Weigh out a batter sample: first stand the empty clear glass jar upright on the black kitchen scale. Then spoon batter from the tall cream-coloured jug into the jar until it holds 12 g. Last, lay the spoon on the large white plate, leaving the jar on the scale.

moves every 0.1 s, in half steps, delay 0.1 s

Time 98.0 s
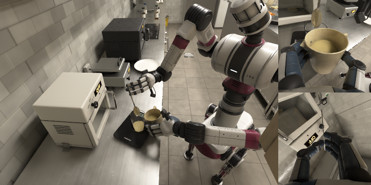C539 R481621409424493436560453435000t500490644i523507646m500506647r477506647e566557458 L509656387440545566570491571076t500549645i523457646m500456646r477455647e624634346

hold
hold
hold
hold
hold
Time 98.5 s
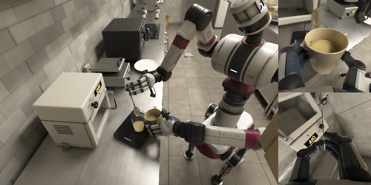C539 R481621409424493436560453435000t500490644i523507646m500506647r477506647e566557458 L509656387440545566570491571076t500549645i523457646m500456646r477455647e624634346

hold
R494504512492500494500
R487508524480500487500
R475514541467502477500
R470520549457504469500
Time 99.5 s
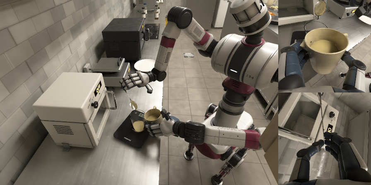C539 R472627427417491445532412466000t500490644i523506646m500506647r477506647e547560477 L509656387440545566570491571076t500549645i523457646m500456646r477455647e624634346

R508520564495540458500
R514518562503544458500
R514518562503546458500
R512520562502546456500t500511495m500490495r500494498e550462500
R512520562504546456500e552466494
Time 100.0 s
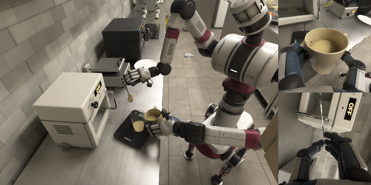C539 R473633444405520478487405471000t500490644i523506646m500506647r477506647e554551484 L509656387440545566570491571076t500549645i523457646m500456646r477455647e624634346

R512520564504546456500
R514518564503546458500
R522516567501550466500e541488467
R535516575501556476500e525496473 L502498500
R549516580502560486500e515500477 L514500496504504508500
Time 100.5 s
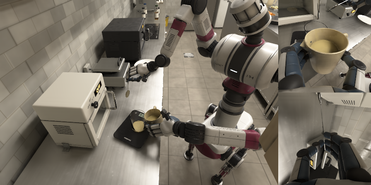C539 R477640462418554517444419486000t500490644i523506646m500506647r477506647e566545480 L509656387440545566570491571076t500549645i523457646m500456646r477455647e624634346

R557516584504560494500e509504480 L526502493507508516500
R559514584504560498500e503506484 L532502509509508520500
R559512586504560500500 L531502539509508520500
R557512590506560500500 L528500567509506516500
R557514590506560500500 L525498581506504512500e516532503
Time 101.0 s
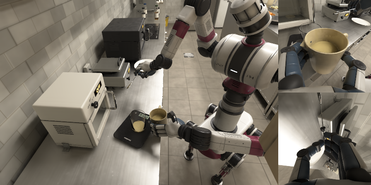C539 R492644485441559556440422518000t500490644i523506646m500506647r477506647e568546476 L515656390438533571575496566076t500549645i523457646m500456646r477455647e630643343

R559514588504562502500 L519498589504504510500
R557514588504562502500 L509498592504504508500
R555514588504560500500 L501500594
R553514588504560500500e467514519 L493500592502502502500e471502521
R547516590500558502500e465514527 L485498591e463500527
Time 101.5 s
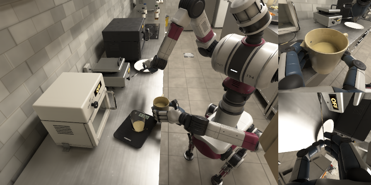C539 R508648508479556580457421544000t500490644i523506646m500506647r477506647e561549478 L519656413438525574577499564076t500549645i523457646m500456646r477455647e631648345

R537520591496554504500 L481502591
R521526589490548506500 L477500589
R511528588486542510500 L477500589
R507530586486540512500 L477498589
R507530586484540513500 L479500589e452480546
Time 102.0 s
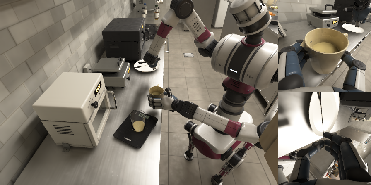C539 R517655532514562577487424563000t500490644i523506646m500506647r477506647e552551492 L514657437439524575577500563076t500549645i523457646m500456646r477455647e619645354

R505530586484538513500 L479500589
R507528582486536510500 L479500589
R506522564488530508500 L479502583
R504516546492522508500e495508542 L481506575
R503508524e499504516 L486516557
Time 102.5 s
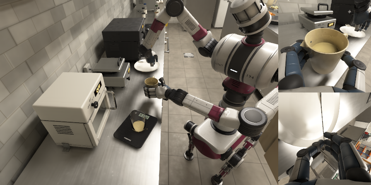C539 R520663552531573561517433572000t500490644i523506646m500506647r477506647e547554513 L509658461439524575577500563076t500549645i523457646m500456646r477455647e607638368

R500500506498502502500e500500502 L491526536
R500498498500500500500e500498498 L495530520
L498524512
L500514506
hold
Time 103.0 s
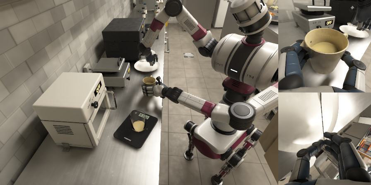C539 R520664555533575558522434572000t500490644i523506646m500506647r477506647e546555516 L506664471439524575577500563076t500549645i523457646m500456646r477455647e603641377

hold
hold
hold
hold
hold
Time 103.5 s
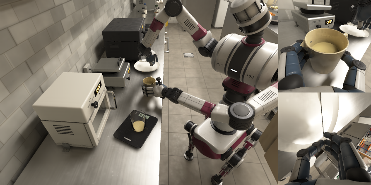C539 R520664555533575558522434572000t500490644i523506646m500506647r477506647e546555515 L506665471438525575577500564076t500549645i523457646m500456646r477455647e603641377

hold
hold
hold
hold
hold
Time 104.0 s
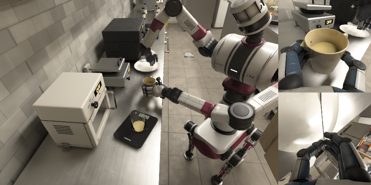C539 R520664555533575558522434572000t500490644i523506646m500506647r477506647e546555515 L506665471438525575577500564076t500549645i523457646m500456646r477455647e603641377

hold
R500512500 L500502500
R500526500 L500506500
R500532500 L500506500
R500528498i500496499m500491496r500493497 L500504500500500502500
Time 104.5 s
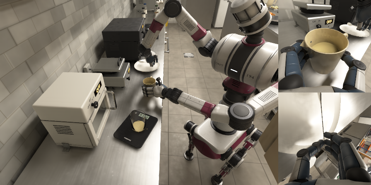C539 R520666555533575558522434572000t500490644i523506646m500506647r477506647e544557515 L506665471438525575577500564076t500549645i523457646m500456646r477455647e603642377

R500520498 L502504500
R500514500 L502506500
R500508500
L500500500
hold
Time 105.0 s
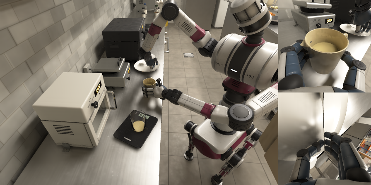C539 R520672555533575558522434572000t500490644i523507647m500506647r477505647e541560515 L506667471438524575577500564076t500549645i523457646m500456646r477455647e604644377

R500500500
hold
hold
Rt500507497i500497498m500494497r500497498 L500500500t500482499i500510500m500510500r500510500
Rt500501500i500499500m500499500r500499500 Lt500497500i500502500m500502500r500502500
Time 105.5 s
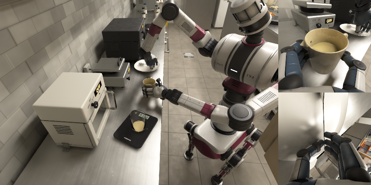C539 R520672555532575558522434572000t500490644i523507647m500506647r477505647e541560515 L506667471438524575577500564076t500549645i523457646m500456646r477455647e604644378

R500498500t500499500i500501500m500501500r500501500 Lt500501500i500499500m500499500r500499500
Rt500498500i500503500m500502500r500503500 Lt500502500i500498500m500498500r500498500
Rt500497500i500504500m500504500r500504500 L502500500t500503500i500497500m500497500r500497500
Rt500494500i500507500m500509500r500509500 Lt500505500i500492500m500493500r500494500
Rt500490500i500509500m500510500r500510500 Lt500513500i500486500m500487500r500487500
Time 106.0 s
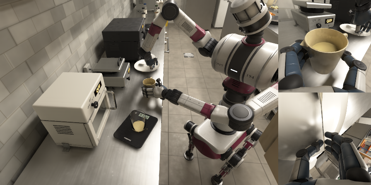C539 R520671555532575558522434572003t500487645i523510647m500508647r477508647e541560515 L506667471438524575577500564081t500552645i523454647m500453647r477452647e604644378

Rt500493500i500507500 Lt500509500r500489500
Rt500496500i500504500 Lr500493499
hold
Rt500497501
Rt500496501
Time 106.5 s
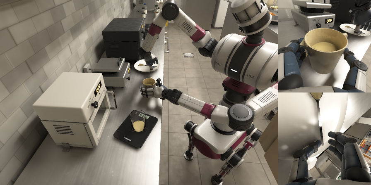C539 R520671555532575558522434572018t500482644i523518647m500518647r477518647e541560515 L506667471438524575577500564103t500561645i523440647m500440647r477440647e604644378

hold
R500500500t500495501
hold
R500498500
Rt500495502
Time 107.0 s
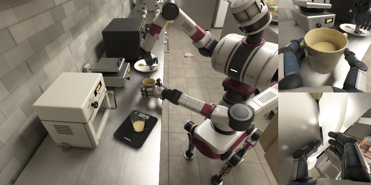C539 R520671555532575558522434572019t500481644i523518647m500518647r477518647e542560515 L506667471438524575577500564104t500562645i523440647m500440647r477440647e604644378

hold
R498494496 L504498494
R494480488t500496501 L515492479
R489464478 L529486467
R487448474t500502500 L537480461
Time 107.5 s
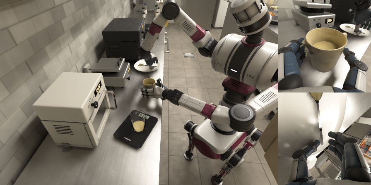C539 R519669554533575558522434572023t500477646i523518647m500518647r477518647e543558515 L508666469438524575577500564104t500562645i523440647m500440647r477440647e604643375

R485436475t500503499e532470489 L538476457
R485428475e536466487 L538466455e524450441
R487430476e534470491 L540454453e528442443
R491442482 L542444452
R494462488t500501500 L539446459
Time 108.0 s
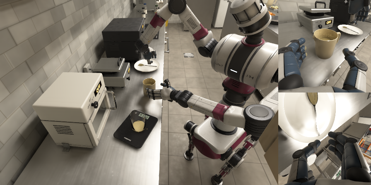C539 R515652547532575558522435572021t500479645i523518647m500518647r477518647e551551513 L517658457438524575577500564104t500562645i523440647m500440647r477440647e610628360

R496482494 L529456469
L519472481
L510488492
hold
hold
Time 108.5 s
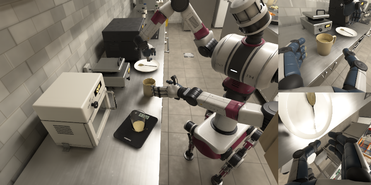C539 R515647546532575558522434572021t500480645i523518647m500518647r477518647e553549512 L524649449438524575577500564104t500562645i523440647m500440647r477440647e616618351

hold
L500498502
hold
hold
hold
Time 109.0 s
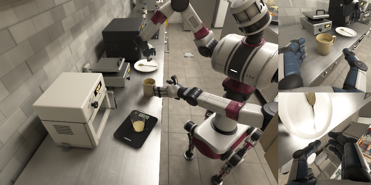C539 R515647546532575558522434572020t500480645i523518647m500518647r477518647e553549512 L524649449438524575577500564104t500562645i523440647m500440647r477440647e616618351

hold
hold
hold
hold
hold
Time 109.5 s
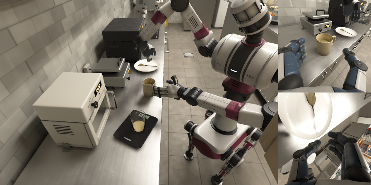C539 R515647546533575558522434572020t500480645i523518647m500518647r477518647e553549512 L524649450438524575577500564104t500562645i523440647m500440647r477440647e616618351

hold
hold
hold
hold
hold
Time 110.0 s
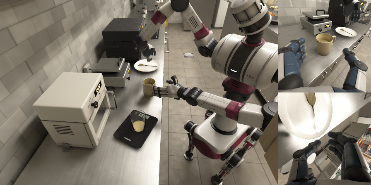C539 R515647546533575558522434572020t500480645i523518647m500518647r477518647e553549512 L524649450438524575577500564104t500562645i523440647m500440647r477440647e616618351

done
